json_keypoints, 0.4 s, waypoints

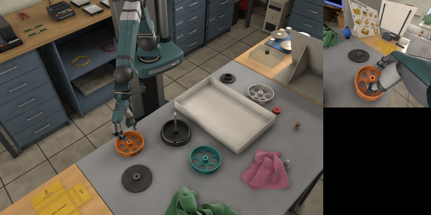R 587 -366 71, 40 13 -91, 43 -90 6, 49, tips 15 15 125, 21 78 126, 4 78 126. Base. Camera 1303 -552 930, -63 31 -71, 49 87 -7
{"arm": {"points": [539.4, -380.7, 179.8, 572.3, -334.5, 68.5, 601.7, -396.5, 72.7], "thumb": [15.2, 14.6, 124.8], "index": [21.1, 78.3, 125.7], "middle": [4.2, 78.3, 125.5]}, "base": [0.0, 0.0, 0.000]}

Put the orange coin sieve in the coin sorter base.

{"arm": {"points": [547.5, -392.4, 136.3, 584.7, -354.7, 25.7, 606.1, -400.6, 28.9], "thumb": [16.0, 26.7, 122.6], "index": [21.1, 67.0, 124.4], "middle": [4.2, 70.4, 124.2]}}
